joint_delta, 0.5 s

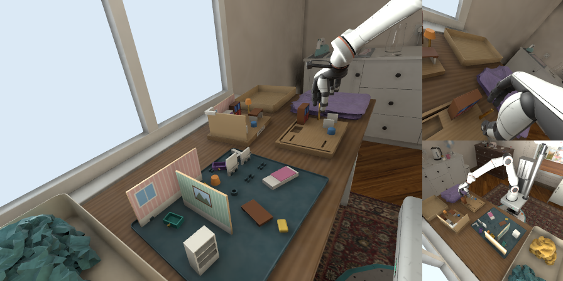R joints 46 15 105 -26 28 22, 502 -471 98, 3 0 -100, 50 -87 2, 48, tips 21 32 177, 34 101 178, 9 101 178, -14 57 94, -30 56 84. Torso joints 357. Base. Camera 267 529 486, 60 -65 -47, -78 -61 -14

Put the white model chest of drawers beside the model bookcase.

R458408527504577458499t500500500i500500500m500500500r499500500l500500500 B500500500
